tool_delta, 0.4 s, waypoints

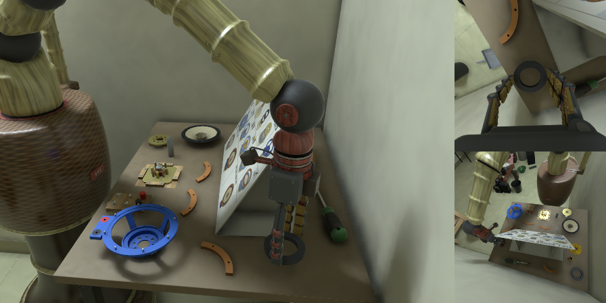R 108 472 481, 1 100 0, 46 0 89, 77. Camera 539, 0 49 87, 100 1 0

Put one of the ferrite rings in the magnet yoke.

R602441470500501494497
